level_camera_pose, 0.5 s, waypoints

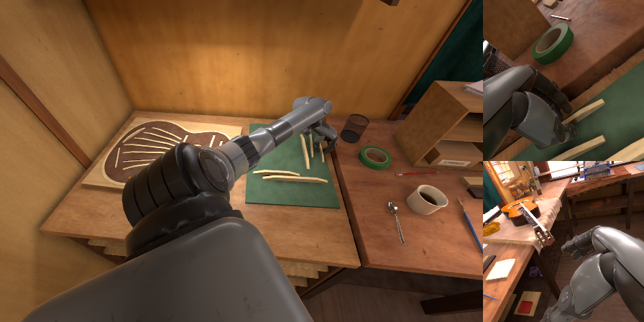R 522 233 -287, 14 65 75, 98 3 -21, 96, tips 17 -13 122, 29 106 123, 6 107 125, -18 107 121. L 343 587 589, 6 100 0, -99 6 11, 15, tips 17 -31 124, 25 -62 125, 6 -63 124, -13 -40 66. Base. Head 62 48. Camera 1477, 0 75 67, 100 0 0
R630558178514565575598503479096t500500500i500500500m500500500r500500500 L586647397506600500401506511015t500500500i500500500m500500500r500500500 B500500500 E500500

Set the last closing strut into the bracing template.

Lt500501500
